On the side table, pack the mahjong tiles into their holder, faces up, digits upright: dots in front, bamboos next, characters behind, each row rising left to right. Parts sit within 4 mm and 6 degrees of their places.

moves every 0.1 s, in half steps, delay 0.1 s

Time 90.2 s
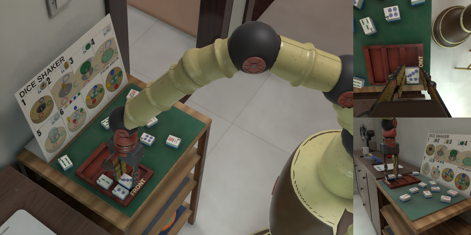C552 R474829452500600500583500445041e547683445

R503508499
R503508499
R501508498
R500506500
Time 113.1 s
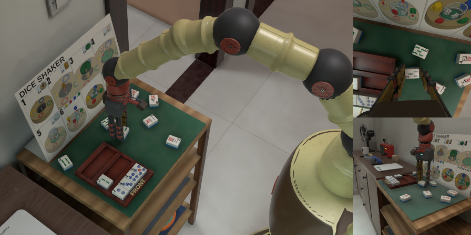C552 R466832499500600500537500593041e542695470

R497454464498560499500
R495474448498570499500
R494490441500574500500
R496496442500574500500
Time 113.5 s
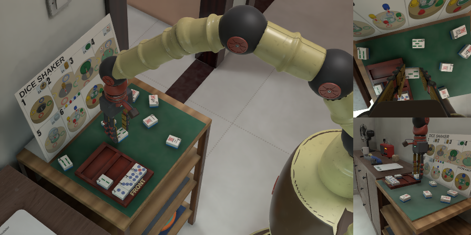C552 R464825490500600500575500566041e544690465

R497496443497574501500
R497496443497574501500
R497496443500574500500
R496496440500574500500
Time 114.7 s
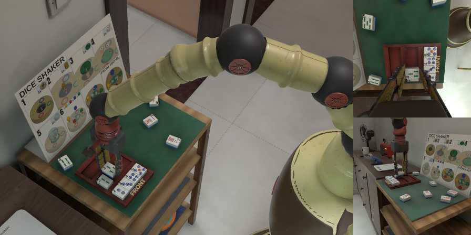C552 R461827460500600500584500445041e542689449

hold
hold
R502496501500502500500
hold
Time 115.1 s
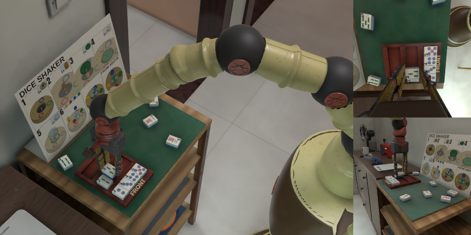C552 R461828460500600500583500445041e541689449

hold
hold
R506500502
R507504505
R507506505
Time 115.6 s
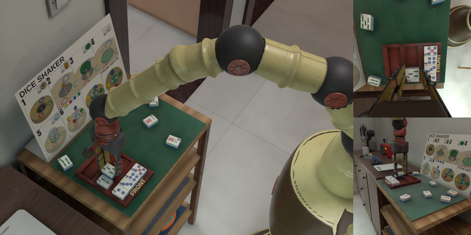C552 R461828460500600500583500444041e541689449

R504506502
R502508501
R503508499
R503508499
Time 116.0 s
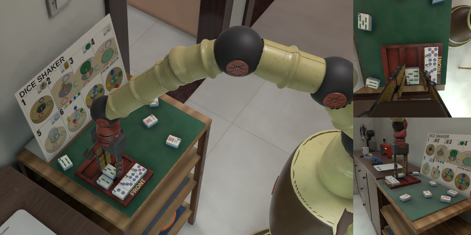C552 R461830460500600500583500444041e540691449

R503506499
R500506500
R500506500
R503506499
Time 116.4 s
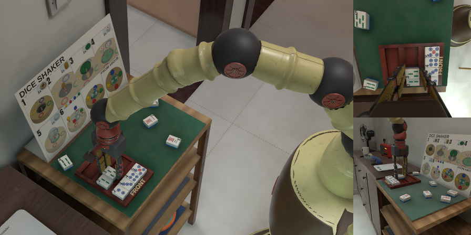C552 R461833460500600500583500444041e539692449

R503506499
R502502501
hold
hold
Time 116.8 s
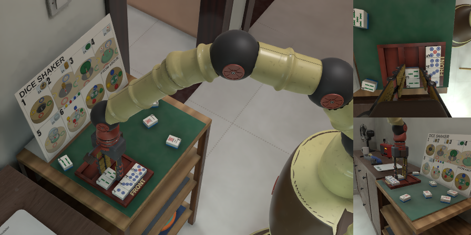C552 R461834460500600500583500444041e539693449

R502498501499500502510
R502498501499500502507
hold
hold
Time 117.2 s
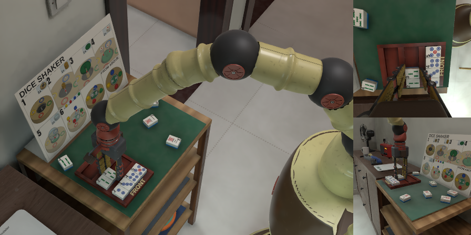C552 R461834460500600500583500444041e539693449

hold
hold
hold
R504494500
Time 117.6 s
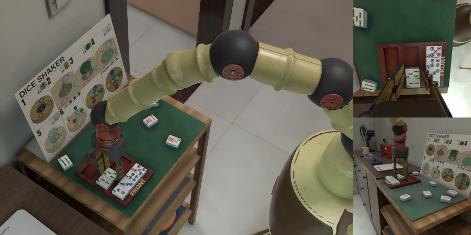C552 R461835460500600500583500444048e539693449

R504486502
R502470501500496500500
R492462503500476500500
R480466507500446500500
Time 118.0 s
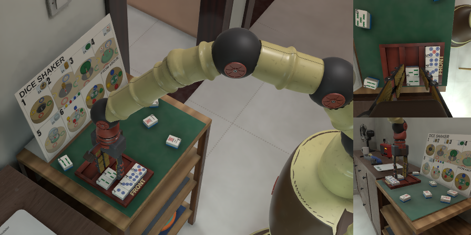C552 R461831460500600500585500447048e540692449

R469478511500426500500
R463488511500420500500
R463494511500418500500
R463494511502418501500
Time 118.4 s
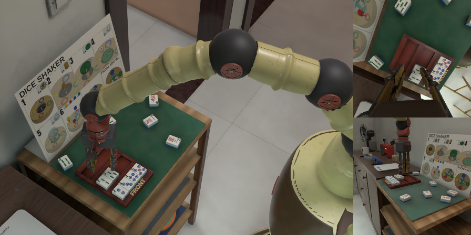C552 R452828462500600499600500507048e537695450

R465494512502418501500
R465496512500416500500
R462496513499416502500
R463498511501418503500
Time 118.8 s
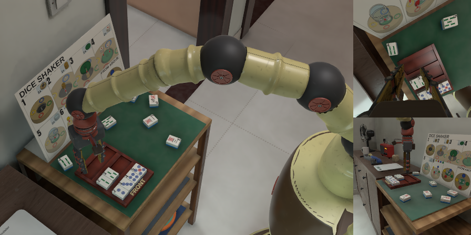C552 R445827464501600500581500558048e533699451

R463496511501418503500
R465496512500416500500
R465496512500416500500
R463496511501418503500
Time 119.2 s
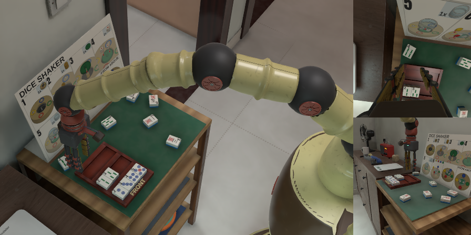C552 R436827467501600500531500595048e529706452

R463498511501418503500
R465500512502418501500
R468502511500424500500
R473504508499434502500
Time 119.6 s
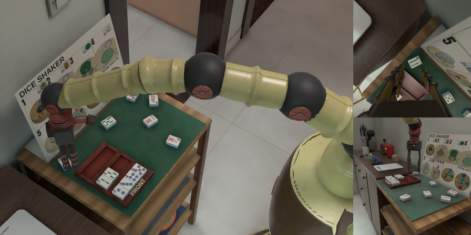C552 R428828469501600500471500596048e525715453

R483506506499450502500
R492506503501468503500
R499504502501482503500
hold
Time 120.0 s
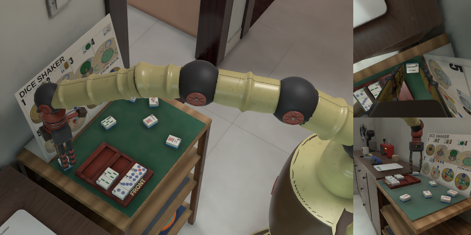C552 R424830470500600500441500581048e522723454

hold
R502506501500496500500
R499516502500492500500
R502524501500492500500
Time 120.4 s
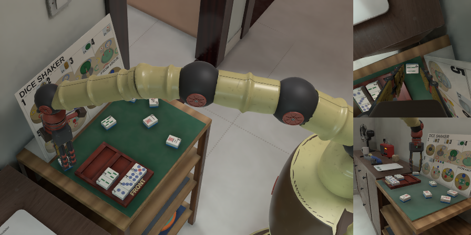C552 R424832470500600500438500579048e522724454

R502522501499498502488
R504512500
R506504500500500500500
hold
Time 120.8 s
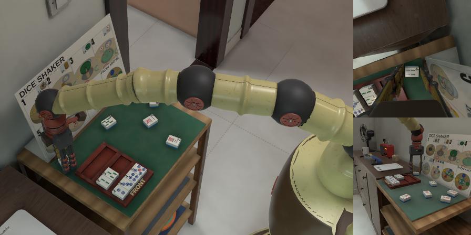C552 R423836470500600500437500577048e521727454

hold
hold
R504496502
hold
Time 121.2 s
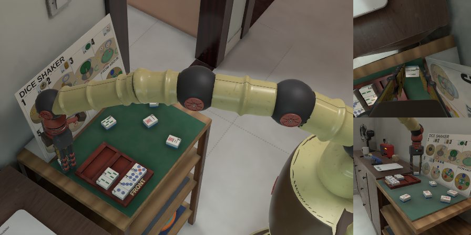C552 R423836470500600500436500577041e521728454

R504496502500500500493
R504496502500500500504
hold
hold
R504478500
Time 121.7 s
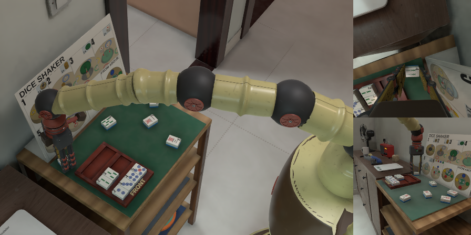C552 R423836470500600500436501577041e521728454

R509460499
R531444498499494502500
R561442494500486500500
R587456492500482500500
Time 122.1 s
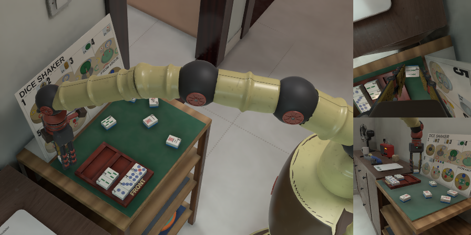C552 R427829470499600500434500575041e526713454

R604480488501480498500
R613498488501480498500
R610500489499478497500
R597500490499480497500
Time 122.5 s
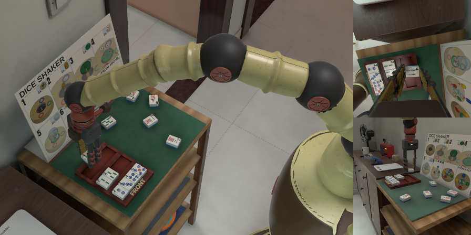C552 R449825467499600500423499564041e538693452

R581502492499486497500
R556504495501490498500
R533508498501494498500
R515508500
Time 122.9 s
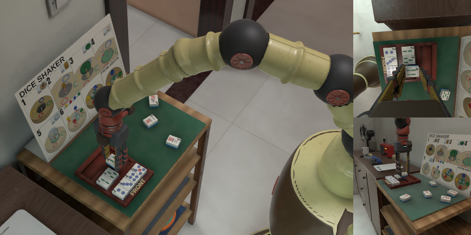C552 R464826466499600500418499557041e543687452

R504504502
R502498501
hold
hold
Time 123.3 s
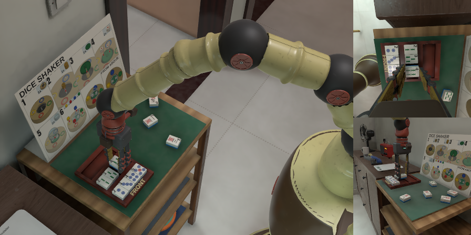C552 R465828466500600500417500556041e543688452

R502496501
hold
hold
R502498501
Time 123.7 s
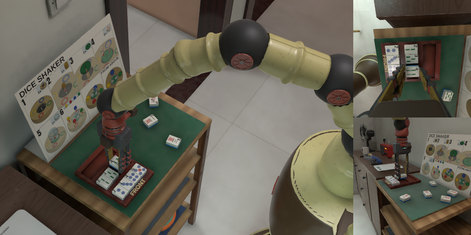C552 R465828465500600500417500556041e543688452

R503500499
R503504499
R503506499
R503508499
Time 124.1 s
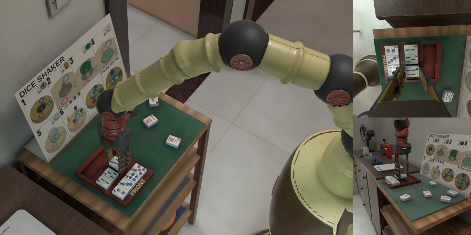C552 R465829465500600500417500556041e543688452

R503508499
R502508501
R502506501
R503506499
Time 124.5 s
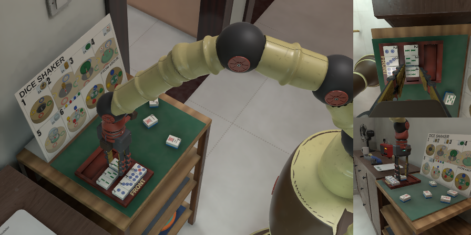C552 R465832465500600500417500556041e542690452

R501506498
R501506498
R502504501
R502502501
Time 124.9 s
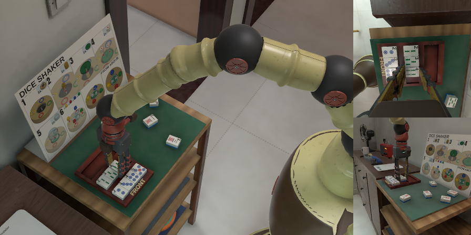C552 R465834465500600500417500556041e541692452

hold
hold
R502498501500500500510
R502498501500500500507
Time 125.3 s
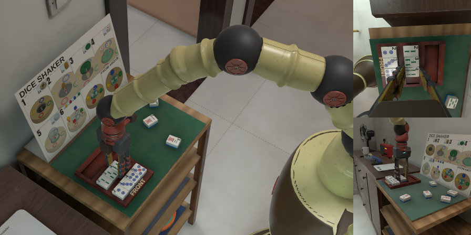C552 R465834465500600500417500556041e541692452

hold
hold
hold
hold
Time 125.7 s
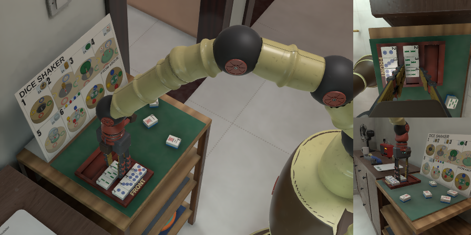C552 R464834465500600500417500556045e540692452

hold
hold
R504488502499500502506
R504474502500502500500
R500464515500518500500
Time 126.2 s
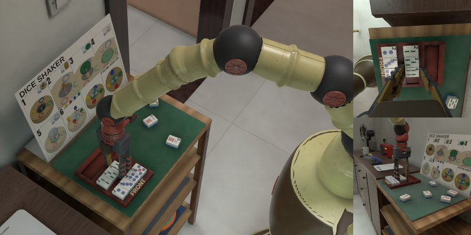C552 R465834465500600500417500556048e541692452

R494464541500546500500
R490474563500568500500
R486486572500578500500
R488496573498580499500
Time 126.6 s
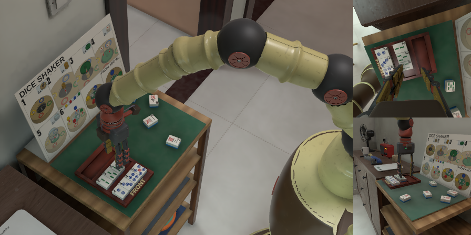C552 R463828472500600500438500578054e542690455

R488498573499580502500
R488496573502580501500
R488494573500580500500
R486496572500580500500
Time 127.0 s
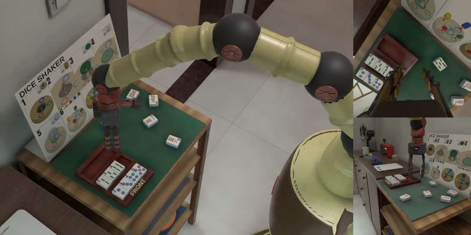C552 R460828488500600500494500600054e541694464

R487498575502580501500
R490502567502574501500
R490502556499562502500
R494506541499548502500
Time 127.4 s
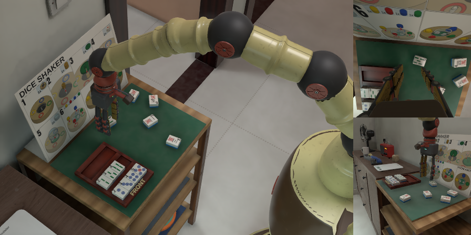C552 R456828503501600500550500586054e539700472

R498510525502532501500
R501508513502516501500
hold
R502496501500502500500
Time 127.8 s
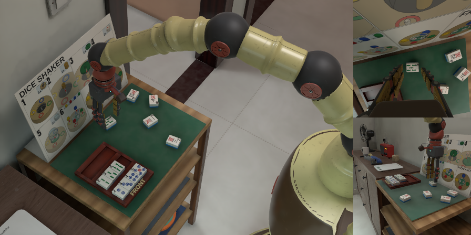C552 R455831510500600500571500570054e538704475

hold
hold
R504506502
R506516502
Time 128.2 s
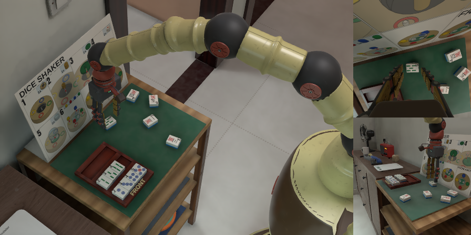C552 R455831510500600500572500570054e537704475

R506524502
R504522502499502502482
R502514501
hold
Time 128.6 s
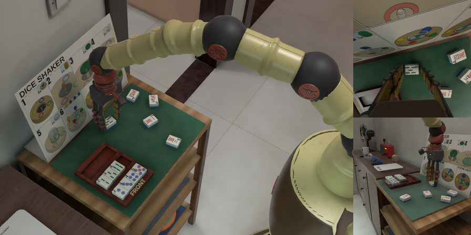C552 R455836510500600499572500569054e536707476

R503498499
hold
hold
hold
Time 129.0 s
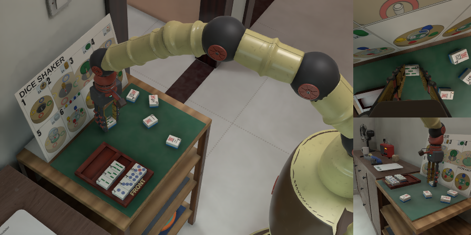C552 R455836510500600500572500569041e536707476

R504498502500500500493
R504498502500500500504
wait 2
R504480502
R505462498500494500500
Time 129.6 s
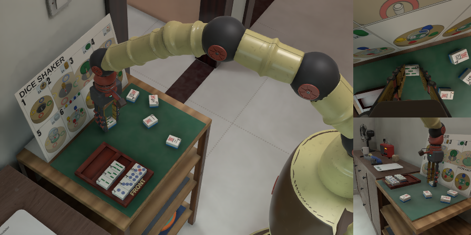C552 R455836510500600499572500569041e536707476

R508444486502470501500
R515442467500444500500
R521458453500428500500
R525482443501420498500
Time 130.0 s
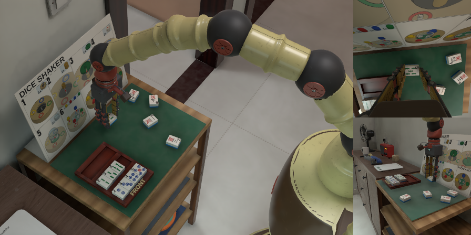C552 R456827507499600500555500583041e540699473

R528496438501418498500
R525496439500418500500
R528496438500418500500
R529494439498418499500
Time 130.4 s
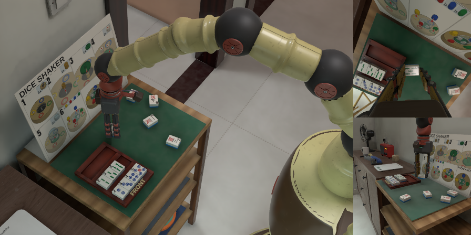C552 R462825492500600501490499599041e543690464

R529496439498418499500
R526498441500420500500
R524502447500428500500
R520502456500442500500
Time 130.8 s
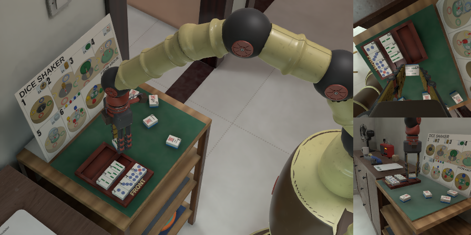C552 R467825480499600500440500580041e545687459

R514504471500460500500
R509506484498476499500
R505506493498490499500
R503502499
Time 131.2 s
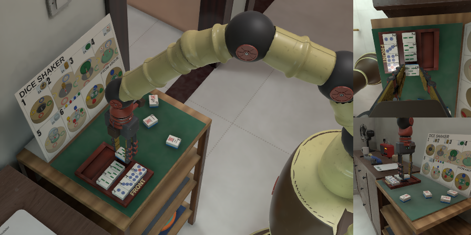C552 R470827473500600500417500556041e546686456

R504498500500500500500
R504496500
hold
hold
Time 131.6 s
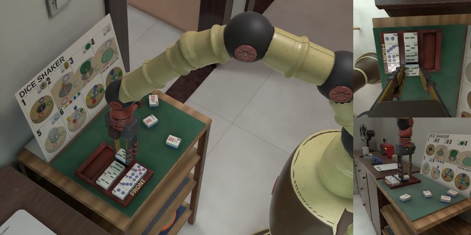C552 R470828473500600500417500555041e546686456

R502500501
R503502499
R503506499
R503506499
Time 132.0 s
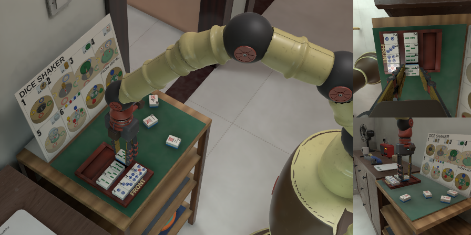C552 R470829473500600500417500555041e546687456

R503508499
R501508498
R501508498
R502506501
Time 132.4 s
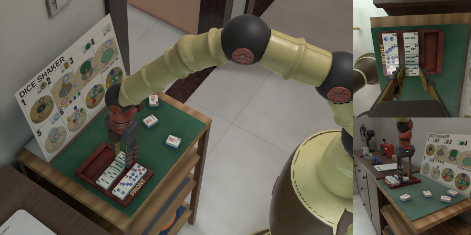C552 R470831472500600500417500555041e545688456

R502506501
R502506501
R502506501
R502504501
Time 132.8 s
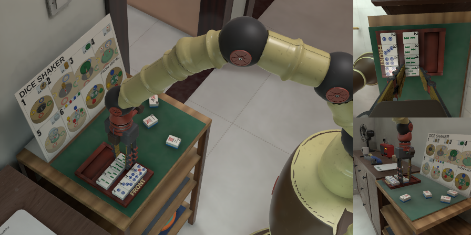C552 R470834472500600500417500555041e544690456

R504502502
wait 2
R504498502500500500510
R504498502500500500507
hold
